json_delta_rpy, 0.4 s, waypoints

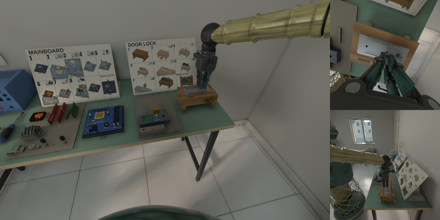R 793 -70 935, -1 0 -100, 37 -93 -1, 8. Camera 132 13 1343, 73 12 -68, 16 -99 0

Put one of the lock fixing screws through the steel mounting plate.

{"arm": {"position": {"x": 1.5, "y": 1.1, "z": -10.1}, "grip": 0.00}}
